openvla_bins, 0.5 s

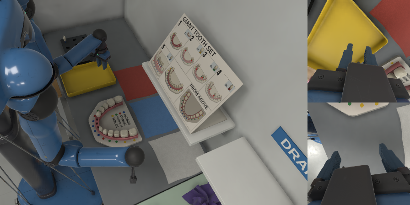R -119 260 1173, -22 25 94, 94 -21 27, 94. L -307 -220 1524, -10 58 81, 84 48 -23, 30. Base. Camera 1252, 10 -57 -81

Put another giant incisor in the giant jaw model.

128 128 128 128 128 128 255 91 80 158 135 90 74 80 128 128 128
